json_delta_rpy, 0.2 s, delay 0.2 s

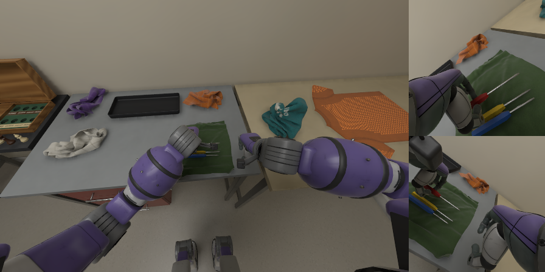R 367 -169 883, 0 0 -100, 100 -1 0, 15, tips 17 26 107, 17 67 107, 6 44 74, -10 40 66. L 449 10 837, 0 0 -100, -100 4 0, 4, tips 18 -33 106, 18 -60 107, 6 -44 65, -10 -42 58. Base. Head -5 55. Camera 142 -6 1342, 57 -5 -82, -9 -100 0

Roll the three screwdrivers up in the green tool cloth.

{"left": {"position": {"x": 0.3, "y": -0.9, "z": -7.9}, "grip": 0.00}}
